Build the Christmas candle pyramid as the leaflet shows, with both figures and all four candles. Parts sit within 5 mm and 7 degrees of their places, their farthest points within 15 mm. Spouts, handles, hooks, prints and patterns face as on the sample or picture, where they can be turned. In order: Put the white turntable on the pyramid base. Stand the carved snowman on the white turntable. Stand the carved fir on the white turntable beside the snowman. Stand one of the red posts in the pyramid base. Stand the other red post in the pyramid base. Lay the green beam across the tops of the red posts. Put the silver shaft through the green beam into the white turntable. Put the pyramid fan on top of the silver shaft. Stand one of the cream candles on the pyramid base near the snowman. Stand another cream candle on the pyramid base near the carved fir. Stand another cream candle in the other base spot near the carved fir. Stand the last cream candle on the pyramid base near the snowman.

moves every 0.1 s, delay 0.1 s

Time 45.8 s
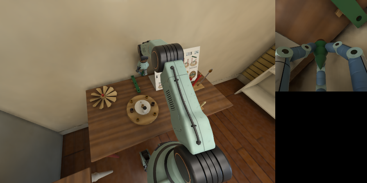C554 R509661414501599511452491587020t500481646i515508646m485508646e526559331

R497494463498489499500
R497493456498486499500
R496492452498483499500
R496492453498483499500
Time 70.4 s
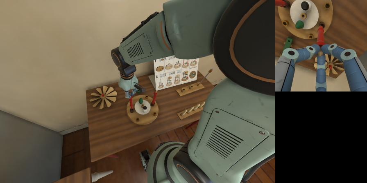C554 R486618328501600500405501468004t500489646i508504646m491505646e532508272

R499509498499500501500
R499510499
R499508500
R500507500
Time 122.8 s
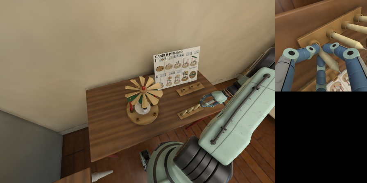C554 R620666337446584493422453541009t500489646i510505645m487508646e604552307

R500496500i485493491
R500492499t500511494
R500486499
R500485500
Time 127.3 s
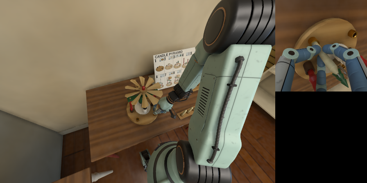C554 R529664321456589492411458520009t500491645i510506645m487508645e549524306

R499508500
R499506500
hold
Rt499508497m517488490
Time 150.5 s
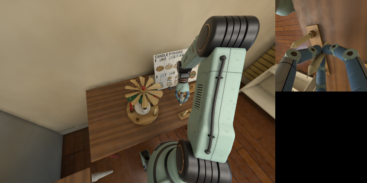C554 R572657341508588453544539581008t500492646i509507645m485509647e553535317

R463502512503516500500
R463502511503517500500t499511494i485494491m521488487
R465501511502517500500t499511494
R464500512502516500500t499510494
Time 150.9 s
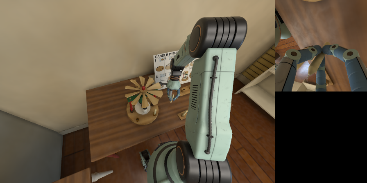C554 R555658346498590456564535569008t500492646i509507645m485508647e548536319

R464499514502516500500t498510494
R464498515501517501500t498510495m522488487
R464497515500517501500t498510495i486495492
R462497516500517501500t498510495
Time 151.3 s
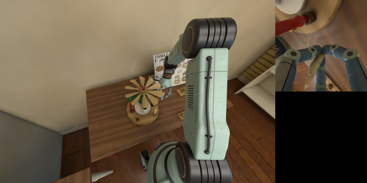C554 R539658353487590459579534551008t500492646i509506645m485508647e543537320

R461498516500516501500t498510494m522489486
R462499513500515501500t498510494
R466500509500512501500t498510495
R473501505499509501500t498510495
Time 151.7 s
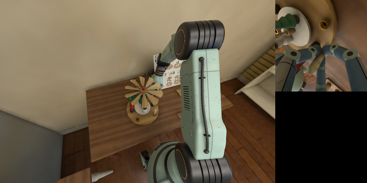C554 R522657359477590463588535531008t500492646i509506645m485508647e538539321

R483502500499506501500t498510495m523489486
R492502497t498510495
Rt498510495
Rt498510495
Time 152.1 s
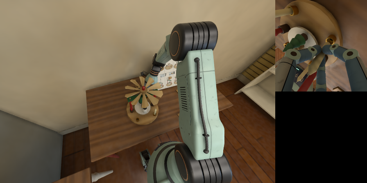C554 R515657359474589464590536524008t500492646i509506645m485508647e536540321

R500500500500501500500t498510495
Rt498510495
Rt498510495
R500501501501500500500t498510495
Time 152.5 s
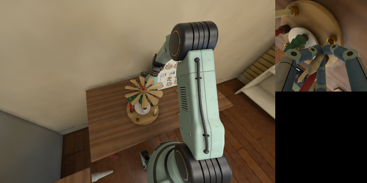C554 R515657359473589464590536524008t500492646i509506645m485508647e536539321

R501503503502500501500t498510495
R501504503t498510495
R501504501t498510495
R500505499502500499500t498510495
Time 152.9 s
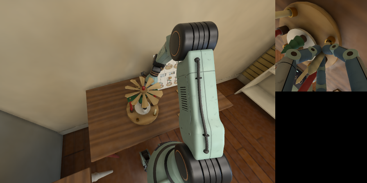C554 R515659360473590466590537524008t500492646i509506645m485509647e537540321

R498506498505500496500t498510495m523489485
R497508497505500496500t498510495i486496493
R498510498t498510495
R499512499501500499500t498510495
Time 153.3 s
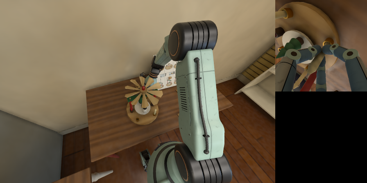C554 R514662359476593471591531526008t500492646i509506645m486508646e535539321

R500512499t498510495
R500510499t498510495
R500508499t498510495
R499507499t498510495
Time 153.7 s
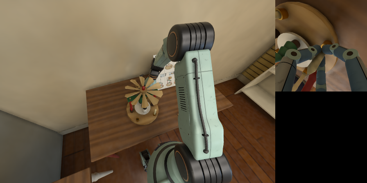C554 R514665359477593471591531526008t500492646i509506645m485508646e535540322

Rt498510494m524490486
R499506499t498510495i487498494
Rt498510495
Rt498510495
R499504499t499505497i493499497m513495494
R499501499t500500499i499500500m501500500
R499499499t500498500i502501500m498501500
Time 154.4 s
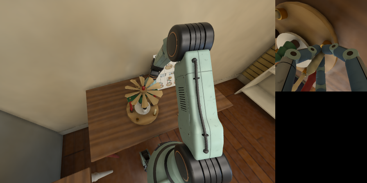C554 R514665359477593471591531526009t500490647i509505645m485508646e535540321

R498497500t500496500i504502500m497502500
R499496501t500486500i510506501m492505500
R500495503t500485500i513508501m488508500
R501494506i509505501m491506500
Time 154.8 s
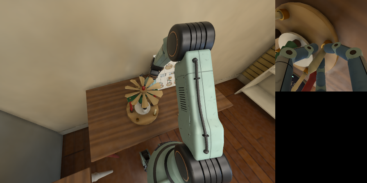C554 R514663360477593471591531526029t500479647i517510646m477512646e535540321

R503494509i505503501m499502500
R508494513t500499500m504498500
R513492517
R514487517499500499500
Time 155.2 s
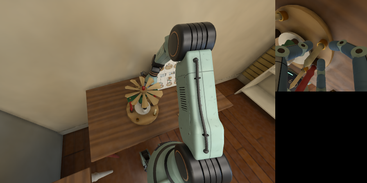C554 R517660365477593471591531526037t500474647i522513647m477513646e537541322

R512480514499501496500
R513473510499503493500
R517467505499504490500
R524468498499504489500
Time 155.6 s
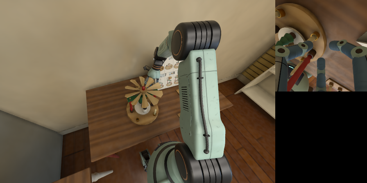C554 R524648370485594470595522522036t500474647i522513647m478513646e538537319

R531477491498504488500
R538486486498505487500
R542494481499505485500
R542499476499505484500
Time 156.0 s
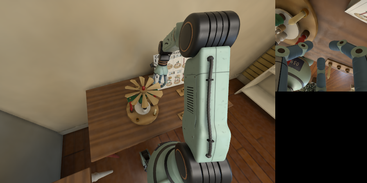C554 R541641364501595469599504515036t500474647i522513647m478513646e541530313

R541502473499506484500
R539504470500506484500
R537505466500505484500
R534505463500505485500
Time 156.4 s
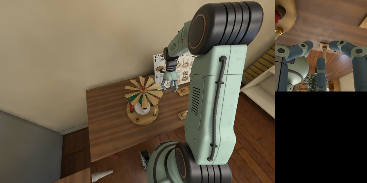C554 R559643351520592468598481506036t500474647i522513647m478513646e543525307

R531504460501505485500
R528504458501504485500
R527504456501504486500
R523504460501503489500
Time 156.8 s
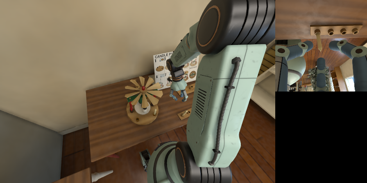C554 R574644330539586467591458497036t500474647i522513647m478513646e544520301

R519504466501502492500
R513504475500501495500
R507504484
R504503491
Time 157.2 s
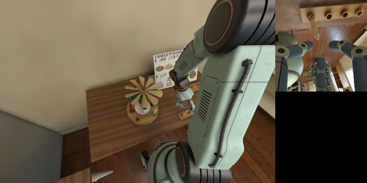C554 R578646321543584467588453496036t500474647i522513647m478513646e545518298

hold
hold
hold
R501508500500501500500t500502499i497498499m502499499
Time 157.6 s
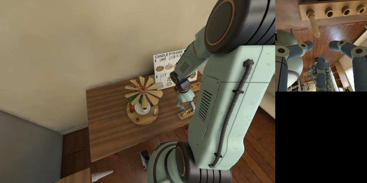C554 R579646320543584467588453496036t500474647i522513647m478513646e545518298

R502516500t500506498i493496497m507496498
R502527501t500502499i498498499m502499499
R500535501t500499501i502501501m499501501
R499536500
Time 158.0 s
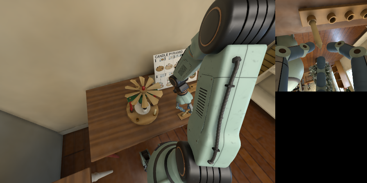C554 R580657320543584466588453495029t500477646i519511645m481511645e546525307

R500529500
R500521500
R500513500
R500506500
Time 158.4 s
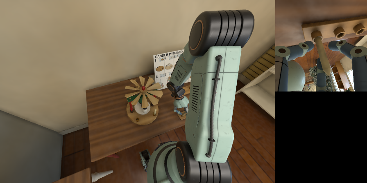C554 R580667320543584466588453495033t500475647i521512647m479512646e547532315

hold
hold
R500499499t500505500i496498500m504498500
R501498499
Rt500505500i496498500m504497500
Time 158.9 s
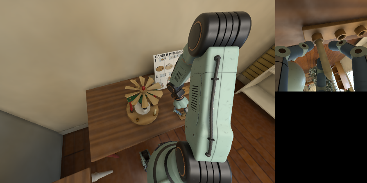C554 R580667320543584467588453495030t500477647i520512647m480512646e547532315

Rt500505500i496497500m504497500
Rt500505500i496497500m504497500
Rt500505500i496497500m504498500
Rt500505500i495498500m504498500
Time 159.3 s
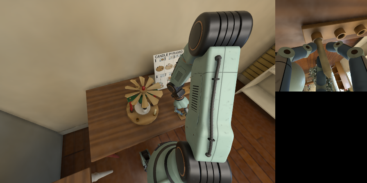C554 R580667320543584467588453495018t500484647i515508647m485509647e547532315

Rt500505500i495498500m504498500
Rt500501500i499500500m504497500
Rt500505497i493496496m507496496
Rt500510494i487492491m513493492
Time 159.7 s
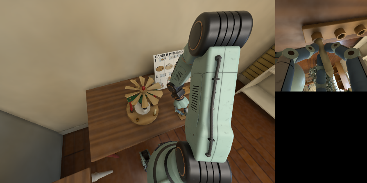C554 R580667320543584467588453495014t500486647i514508648m487507648e547532315

Rt500514492i481489488m517491489
hold
Rm515493491
R500497500
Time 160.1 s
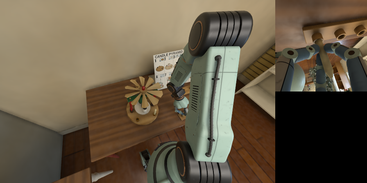C554 R580667320543584467588453495009t500488646i512507646m489505645e547532315

R500494500
R500489500
R500485500
R500486499
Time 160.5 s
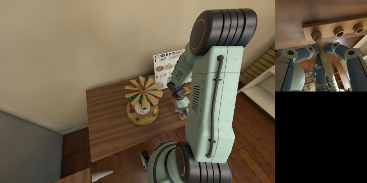C554 R580663320543584467588453495009t500488646i512507646m489505645e547528311

R500491499
R500496500t500512494i483488489m515495492
hold
hold
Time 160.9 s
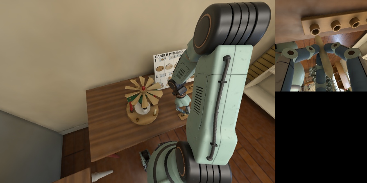C554 R580660320543584467588453495009t500488646i513507646m490505645e547527309

hold
R498494500
R495486500
R490473499
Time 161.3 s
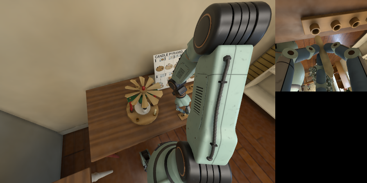C554 R579658320543584467588453495009t500488646i513507646m490506645e546525307

R487462497
R483456496500499500500
R481454494500497501500
R478454492500493503500
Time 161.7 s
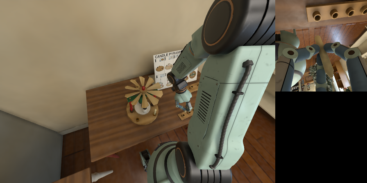C554 R572639318543585469589454497009t500488646i513507646m490506645e542514289

R475454490500490504500
R472457487500488504500
R469461484500487504500
R465469480501487504500
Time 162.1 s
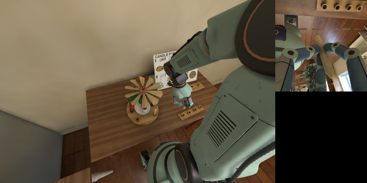C554 R561622314543587476590458510009t500488646i513507646m490506645e542506264

R461476476501486504500
R459485473501485504500
R457493471501485504500
R456501472501484503500
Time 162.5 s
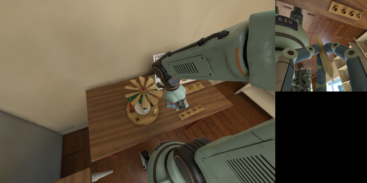C554 R541612302542590490587463532009t500488646i513507646m490506645e549504247

R456508473501484502500
R456515475501484502500t501512494i482488488m515496492
R456520477501484502500
R457525482501484502500
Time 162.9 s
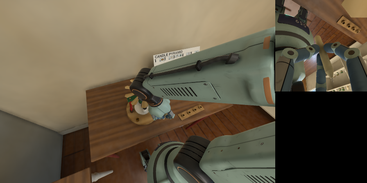C554 R525617292542591501579463549009t500489646i513507646m490506645e551505253

R459530488501484501500
R461536497501484501500
R465539506501484500500
R470541516501484500500
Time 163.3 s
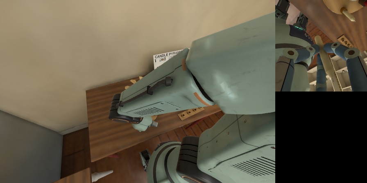C554 R508630289540591513565462566009t500489646i513507646m490506645e531507264

R475542523502485500500
R482540528502486499500
R486538532502487499500
R491532531502489499500
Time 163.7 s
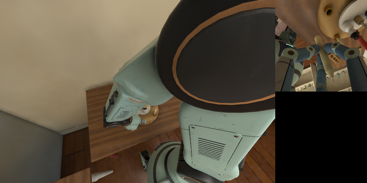C554 R498647300539589524548458577009t500489646i513507646m490506645e510516275

R495526526501491499500
R499518518501493500500t501511494m514495493
R501511511501496500500
R501505505501498500500
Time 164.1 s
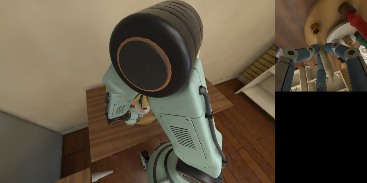C554 R496657310537588530538457582009t500489646i513507646m490506645e503521281

Rt501511494
Rt501511494m513495493
Rt501511494
R500501500t501511494
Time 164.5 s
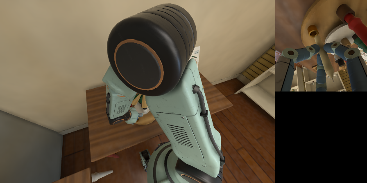C554 R496658310537588531537456582009t500489646i513506646m490506645e503522281

R500502498500500502500t501511494i481489488m513496493
R500503496500500503500t501511494
R501504496t501511494
R500506498500500501500t501511494
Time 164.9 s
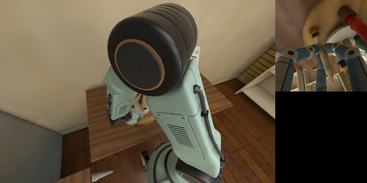C554 R496659309534589531538457582009t500489646i513507646m490506645e503522281

R500507500t501511494
R500508500t501511494
R500510500t501511494
R501511501t502511494
